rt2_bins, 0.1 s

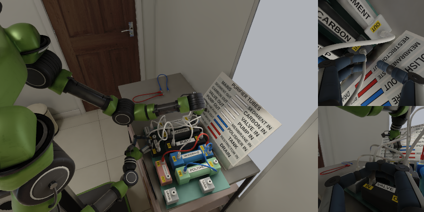R 440 39 965, 87 44 24, 44 -90 5, 0, tips 0 -7 125, 12 -2 125, -12 13 131. L 742 26 979, 11 8 -99, 83 54 14, 22, tips 0 20 129, 12 -19 131, -12 -19 130. Base. Camera 250 -514 1757, 30 65 -70, 91 -41 1

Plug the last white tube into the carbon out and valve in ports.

0 128 128 128 128 128 128 255 128 128 128 128 128 128 128 128 128 128 128 127 128 128 128 211 128 128 128 128 128 128 128 128 128 128 128 128
